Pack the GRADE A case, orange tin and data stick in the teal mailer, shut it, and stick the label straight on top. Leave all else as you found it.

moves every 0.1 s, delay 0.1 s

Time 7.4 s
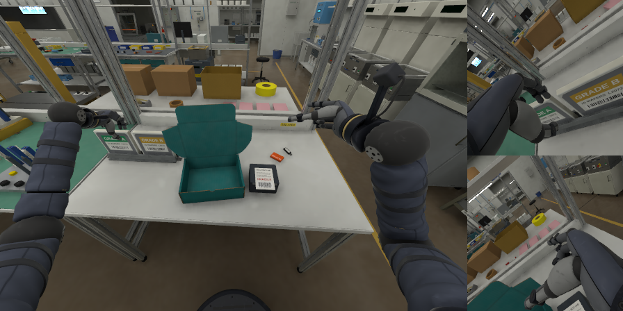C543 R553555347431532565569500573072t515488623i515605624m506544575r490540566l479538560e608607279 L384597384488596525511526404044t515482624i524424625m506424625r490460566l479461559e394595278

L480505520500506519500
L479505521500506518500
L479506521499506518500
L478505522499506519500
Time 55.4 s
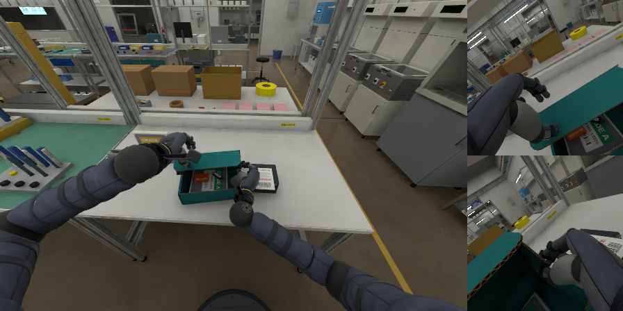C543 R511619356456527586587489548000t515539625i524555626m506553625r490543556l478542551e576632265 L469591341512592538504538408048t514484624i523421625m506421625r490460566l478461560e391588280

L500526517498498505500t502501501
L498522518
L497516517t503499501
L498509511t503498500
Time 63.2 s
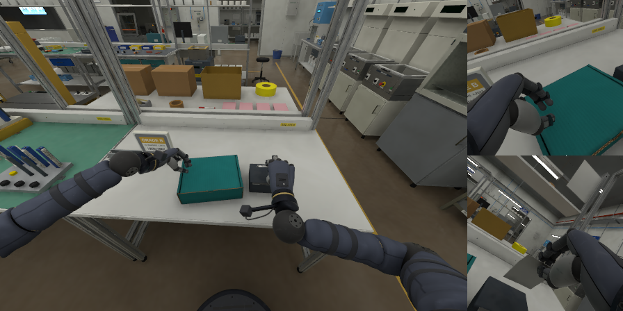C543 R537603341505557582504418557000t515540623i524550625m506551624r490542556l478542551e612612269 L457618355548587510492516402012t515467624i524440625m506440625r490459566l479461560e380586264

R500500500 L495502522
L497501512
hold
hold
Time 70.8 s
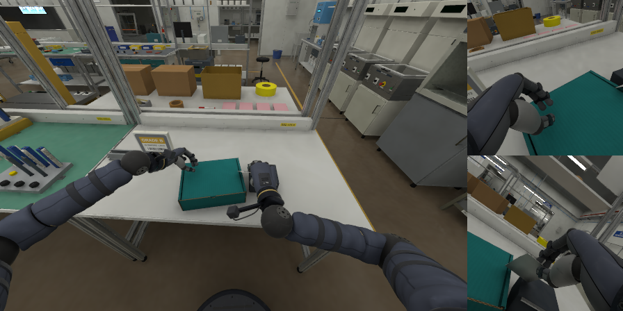C543 R521611340493571570496430571000t515538624i524554625m507552625r490541566l479539559e604614275 L461619356549586510493516401012t515467625i524440625m506440625r490459566l479461560e383589267

R491483503501500500500t501507498i499498499m499497498r500500498l500500499 L486496503500499500500
R481483506502499500500t501513496i499496498m499494497r500500497l500500497 L493498501
R470488509503499500500t501512496i498495498e470504520
R462495509504499500500i498494498m499493497r500500497e463506519 L500501500
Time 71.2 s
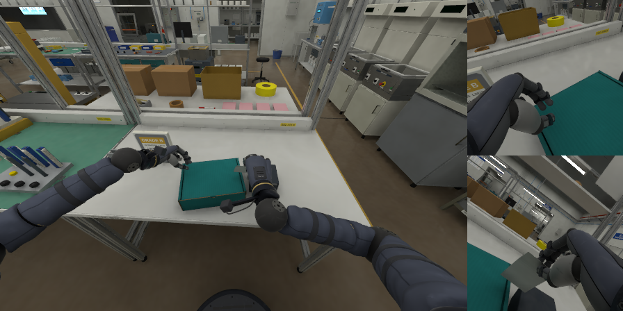C543 R516604342492570571495428570000t515540624i524553625m506551625r490541564l479540557e599614280 L456618357549586511495516401012t515467625i524440625m506440625r490459566l479461560e380587265

R457499510504499501500t501511496r500500497l501501498e460507516
R455500510505498501500i499494498l501501498e459506513
R455501510505498501500r500500497l500501498e460504511
R456501509505499501500l500500498e461502510
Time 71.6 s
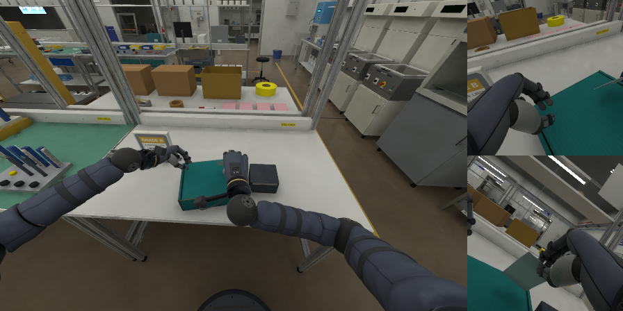C543 R497603346490565575494424565000t515540624i523552625m505550625r490541561l479540555e583616287 L456618357549586511495516401012t515467625i524440625m506440625r490459566l479461560e380587265

R462500508504499501500r500500497l500500498
R471500506503499500500
R483500504502499500500r500501498l500501498
R493500501
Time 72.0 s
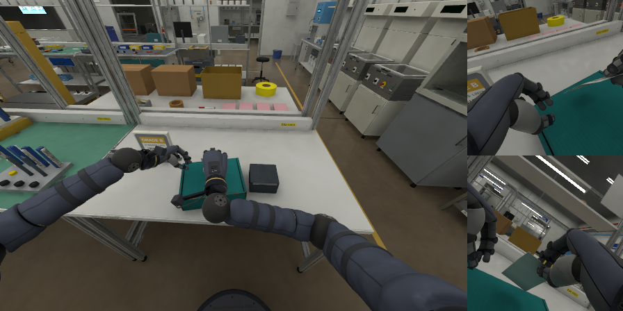C543 R483603350489561579494421561000t515540624i523552625m505550625r490541558l479541553e568617290 L457618357549586511495516401012t515467625i524440625m506440625r490459566l479461560e381587265

hold
Rt501511496r499501499
hold
hold
Rr500501499
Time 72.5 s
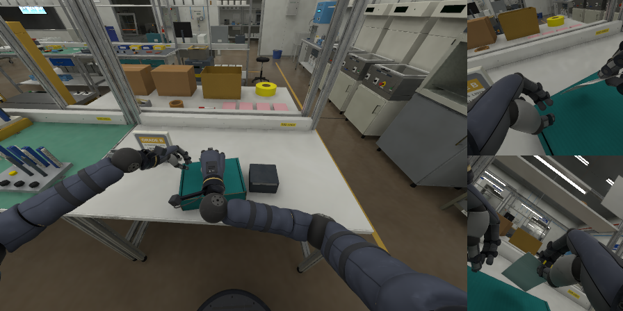C543 R482603350489560579494420560000t515540624i523552625m505550625r490542556l478541551e566617290 L457618357549586511495516401012t515467625i524440625m506440625r490459566l479461560e380587265

hold
R501499499
hold
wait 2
R500502500500498497500
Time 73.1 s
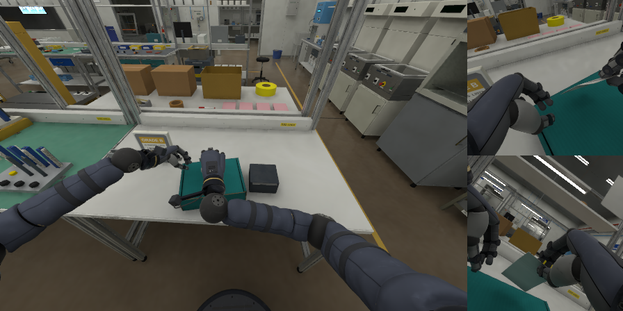C543 R482603350489560579494420560000t515540624i523552625m505550625r490543556l478541551e566617290 L457618357549586511495516401012t515467625i524440625m506440625r490459566l479461560e380587265

R501503499501496494500
R502505498502494491500
R502509498502494489500t500511496i499494497m500495497
R501515498501496492500e511497501
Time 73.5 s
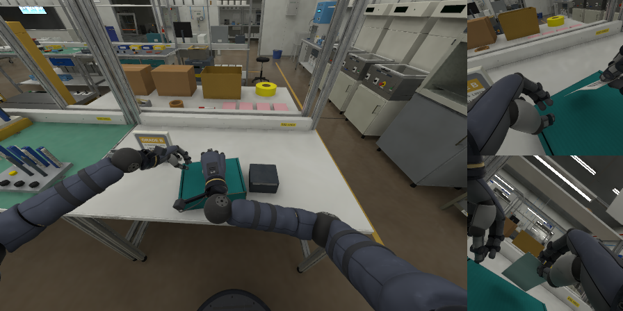C543 R482605349490560579482420558000t515540624i523552625m505550625r490543556l478541551e570616291 L457618357549586511495516401012t515467625i524440625m506440625r490459566l479461560e380587265

R500519498501498497500e507501497 L502500500
R500521496 L510502502
R501521493 L520505503
R502519491 L528507504
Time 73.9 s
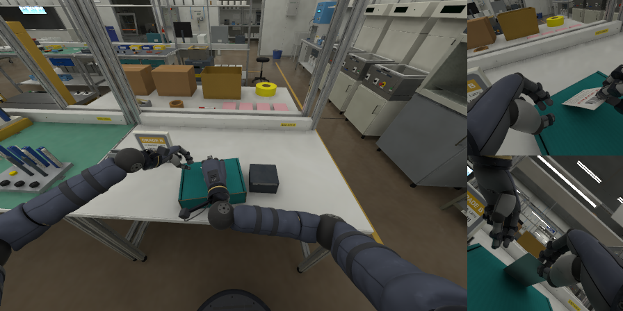C543 R482613348491560580477421556000t515540624i523552624m505550625r490543556l478541551e573616290 L459619357549586511494515401012t515467625i524440625m506440625r490459566l479461560e382588266

R502518490 L533507504
R502518489 L535508505e520512519
R502518489 L534509505
R502516491e503504495 L527511503
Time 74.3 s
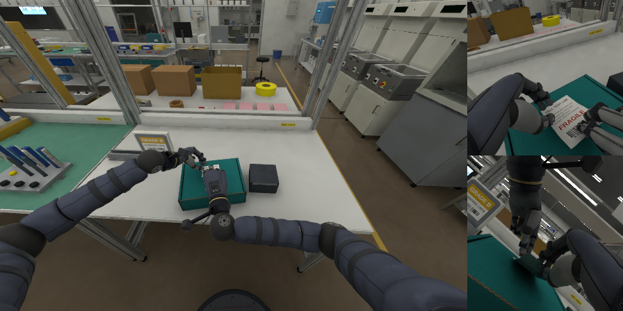C543 R483621343491560580477421556000t515540624i523552624m505550625r490543556l478541551e574620286 L473622359549586511494515401012t515467625i524440625m506440625r490459566l479461560e389593273

R501514493 L519514500
R500509496 L510514498
L503512498
L500508498
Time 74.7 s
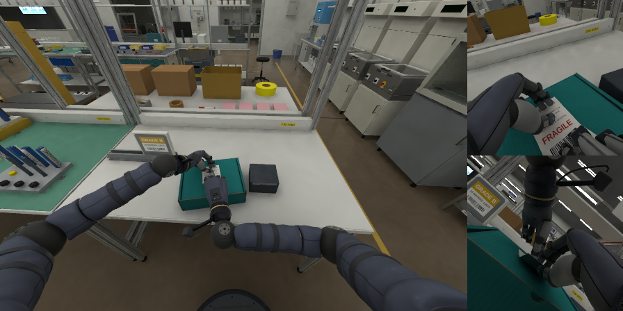C543 R483626341491560580477421556000t515540624i523552624m505550625r490543556l478541551e575621283 L480627360549586511494516401011t516465624i524440625m506440625r490459566l479461560e395598276

R500499499 Lt499502500
hold
Lt499503500m501500501
Rt499508497i499496498m500496498
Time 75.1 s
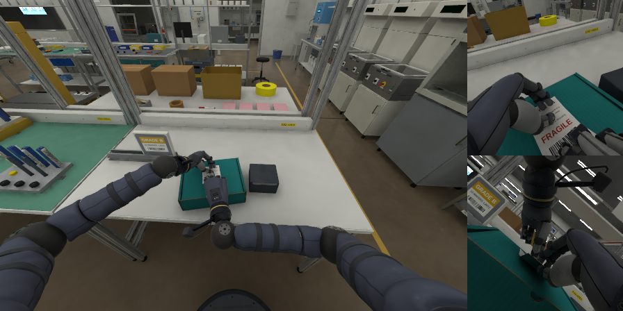C543 R483626341491559580477421556000t515540624i523552624m505550625r490543556l478541551e575622283 L480627360549586512494516402011t516465624i524440625m506440624r490459566l479461560e395598276

R500499500t500503499i500499499m500499499
R500498501t500499500i500501500m500501500 Lm500499501
R500497502t500498500i500502500m500502500 Lt499496499i500502499m499501500r500500499l500499499
Rt500496500i500503500m500503500 Lt500491498i499505499m499504499r500500497l501500497
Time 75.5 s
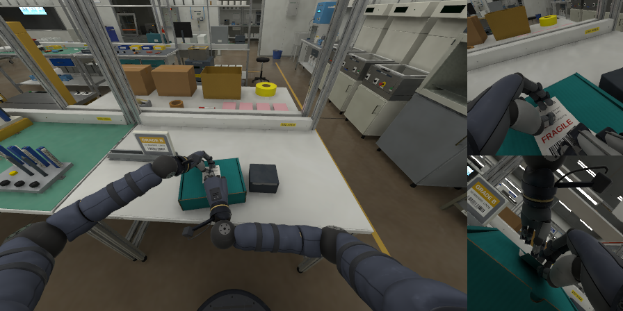C543 R483625341491560580477421556000t515539624i523553624m505551625r490543556l478541551e575621284 L480627360549586512495516402011t516466624i524440625m507441624r490459566l479461560e395598276

R500498502t500495500i500505500m500505500 Lt500488496i499506498m499505498
R500498502t500491501i500507501m500510501r500499502l500499502 Lr500500497l501500497
Rt500491501i500507501m500509501r500498506l500498505 Lt499508502i501496501m500498501r500500502l500500502
Rt500491500r500499505l500499504 Li501495502m500497502r500500502
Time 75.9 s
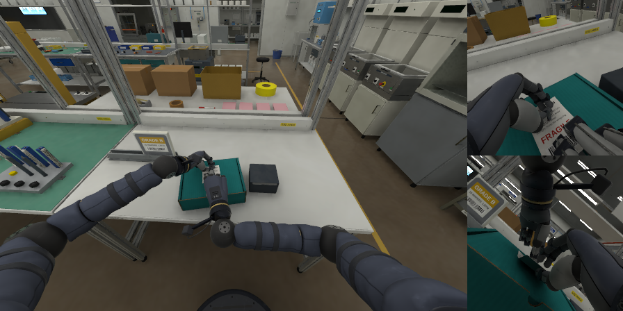C543 R483624342491560580477421556011t515533624i523559625m505558625r490542557l478541552e575621284 L480628360549586512494517402000t516456621i523445623m506442623r490459563l479461557e395598276

Rt499494500m501503500r500499503 Lm500497503
Rt499496500i500501500r500500502l500500502 Lm500497503r500500501
Rr500500502 Lt500504501
Rt498499500r500500502 Lm500496503
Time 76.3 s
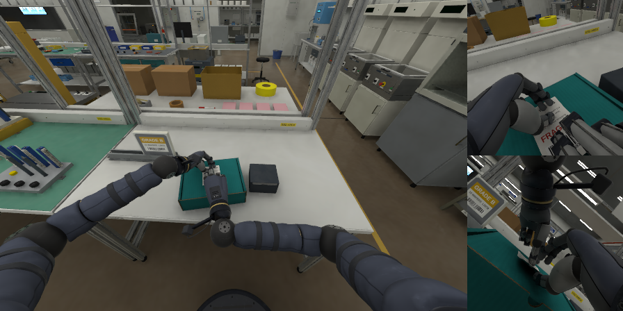C543 R483624342491559580477421556022t516526624i523563625m506563625r490541562l478540556e575621284 L480627360549586512494517402009t515465623i524440625m506441624r490460566l479461559e395598276

R500500500497500499500t498500500r500500502l501500502 Lt499504501
R500500501493500499500t498501500r500500502 L500507500m500495503
R500500502490500498500t499503500r500500502 Lt499504502
R500500502488500498500t501504500l500500501
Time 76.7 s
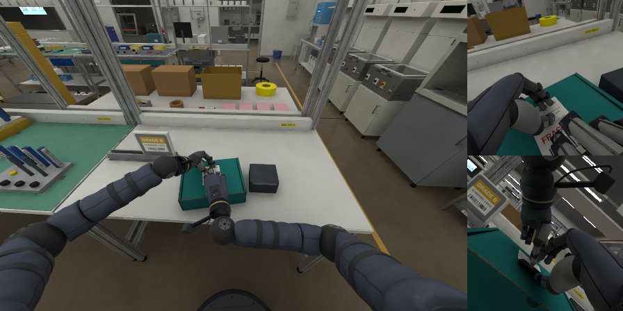C543 R483624342491565576476425561022t514526624i523563625m506563625r490541565l479540558e574621285 L480627360549586512495517402010t516466624i524440625m506441625r490460566l479461559e395599277

R500500503487500498500t501504500r500499501l500499501 Lm500494503
R500501503487500498500e496494507
R500501502487500498500 Lm500494503
R500500502487500499500 Lt498505501
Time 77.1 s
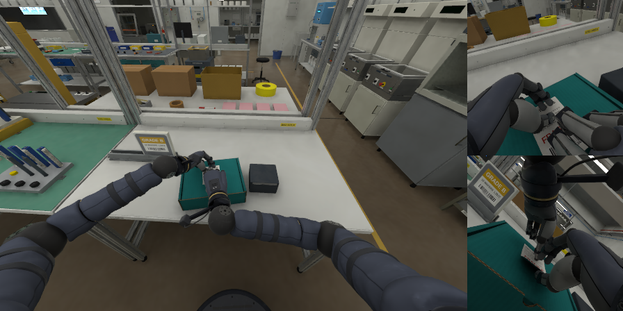C543 R483625342494579561474440576018t515530624i523563625m506563625r490540566l478539560e572619288 L480628360549586512495516402010t515465625i524440625m506441625r490460566l479461559e395599277

R500501501487500499500 Lt498505501m500494503
R500501501487500498500 Lt498506501m500493503
R500500500489500498500
R501500498491500499500 Lt498506500
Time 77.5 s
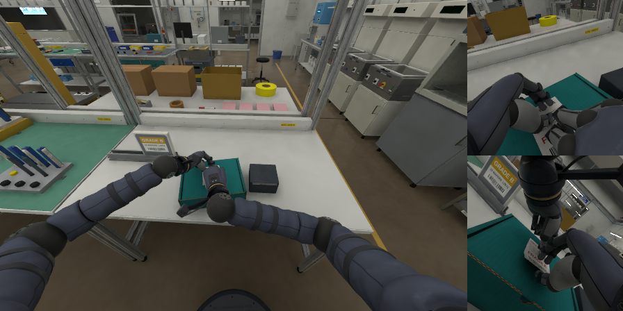C543 R483626342496588547473454584017t515530624i523563625m506563625r490540566l478539560e570618289 L480628360549586512495517402010t515465625i524440625m506441625r490460566l479461559e395599277

R501501496494500499500
R501501496496500499500 Lt498506500
R500501497 Lt498506501
Lm501492503
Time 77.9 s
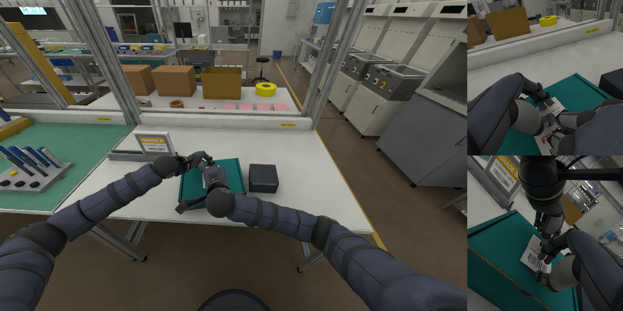C543 R484626339497592540472461588017t515530624i523563625m506563625r490540566l478539560e569618290 L480628360549586512495517402012t515467624i524440625m506441625r490460566l479461559e395599277

hold
hold
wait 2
R501501502 Lm500495502
hold
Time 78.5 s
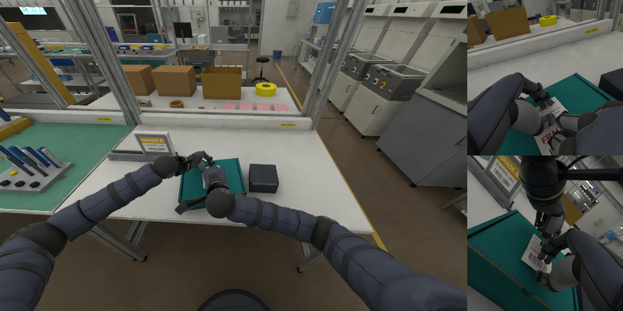C543 R484626339497592540472461588017t515530624i523563625m506563625r490540566l478539560e569618290 L480628360549586512495517402013t515467624i524440625m507438626r490460566l479461559e395599277

R500501502 Lt498505502m500496502
hold
hold
R508495498e508497503 Lm499497501
